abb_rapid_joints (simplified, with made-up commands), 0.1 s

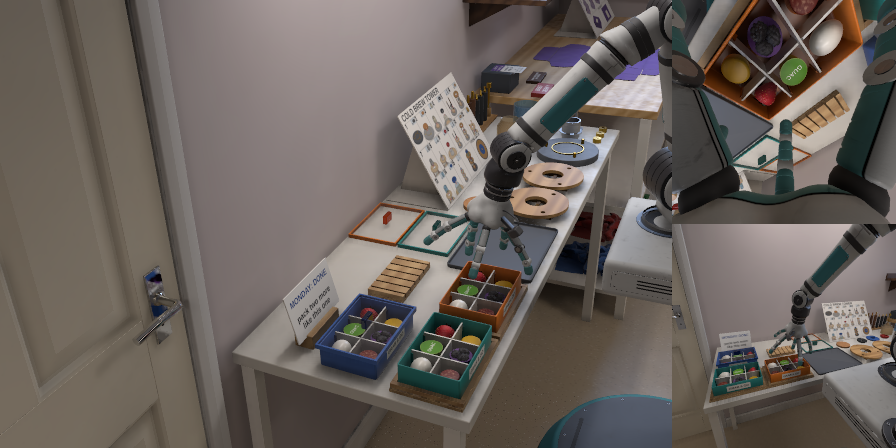R joints -30 2 133 -6 31 41, 434 204 119, 23 7 -97, 97 -12 22, 158, tips 0 -119 127, 112 -36 129, 69 95 129, -13 22 155, -87 -28 146. Torso joints 584. Base. Camera -2 1631 988, 43 -77 -47, -89 -46 -6
MoveAbsJ [-30.3,2.2,132.9,-5.7,31.3,41.3], v10, fine, tool0;
g_MoveTo 158.1;
Set_thumb [0.0,-118.6,127.3];
Set_index [111.7,-36.1,129.3];
Set_middle [69.0,94.7,129.3];
Set_ring [-12.5,22.2,155.3];
Set_little [-86.9,-27.9,145.8];
Set_torso [584.1];
Set_base [0.0,0.0,0.0];

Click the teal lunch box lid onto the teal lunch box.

MoveAbsJ [-31.2,3.0,132.1,-5.5,31.9,42.0], v40, fine, tool0;
g_MoveTo 157.9;
Set_index [112.0,-36.1,129.1];
Set_middle [69.5,94.7,129.5];
Set_ring [-12.2,21.6,154.7];
Set_little [-86.4,-28.1,146.2];
